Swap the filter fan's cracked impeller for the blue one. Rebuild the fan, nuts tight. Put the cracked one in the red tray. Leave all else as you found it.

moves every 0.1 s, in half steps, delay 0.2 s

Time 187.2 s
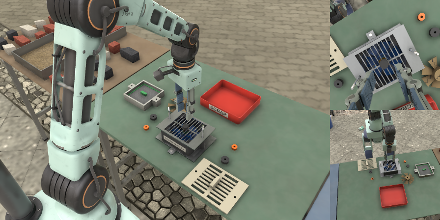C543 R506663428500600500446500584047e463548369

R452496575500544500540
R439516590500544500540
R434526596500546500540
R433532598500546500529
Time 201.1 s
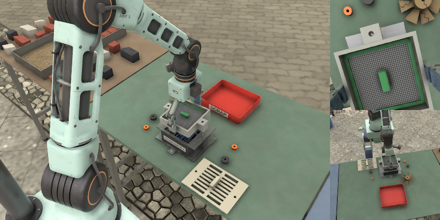C543 R506674427500600504565497576123e460550374

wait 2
R501500503
R502502505
R500502504
R498502506
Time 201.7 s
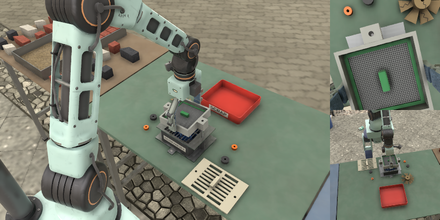C543 R506674427500600504565497576123e460550374

R497500503
R497500501
R498500499
R499500497
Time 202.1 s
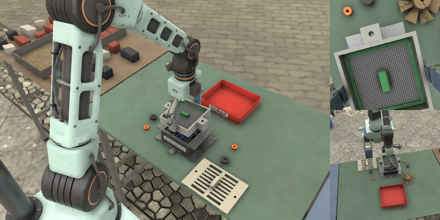C543 R506674427500600504565497576123e460550374

R501500498
R502500501498498499500
R503500503
R502500505
R501500503
